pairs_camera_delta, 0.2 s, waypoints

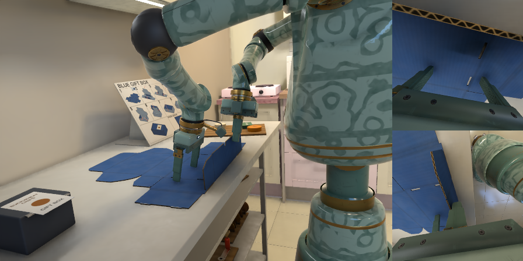R 128 24 987, -13 99 -1, 92 11 -37, 0. L -30 114 895, -12 95 29, -39 23 -89, 110. Base. Camera 1173, -8 -97 -21

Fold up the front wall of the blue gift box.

R: position x=-37 y=+15 z=+13 rotation rx=+0.3 ry=+0.7 rz=+0.7 | L: position x=+1 y=+14 z=-1 rotation rx=-0.1 ry=+0.5 rz=-0.6 grip=+1 | base forward=+0 left=+0 turn_left=+0.0
